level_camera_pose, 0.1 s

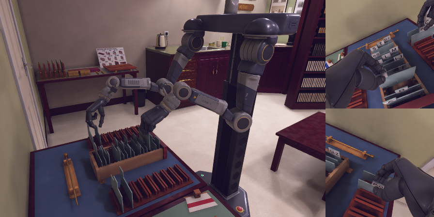R -328 492 927, 13 94 -32, -86 -6 -50, 13, tips 15 33 124, 24 62 125, 6 61 125, -10 40 66, -21 39 60. L -66 447 800, -21 95 21, 85 7 52, 0, tips 15 -39 124, 23 -52 126, 6 -52 125, -10 -43 56, -22 -42 51. Base. Camera 600, 0 39 92, 100 -1 0
R418623482513594468414494450013t500500500i500500500m500500500r500500500l500500500 L483612450479595521585507552000t500500500i500500500m500500500r500500500l500500500 B500500500

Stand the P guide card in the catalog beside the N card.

R418626482512594468414494450013r500500499 L483613450479595522585507552000t501485495i498508497m499508496
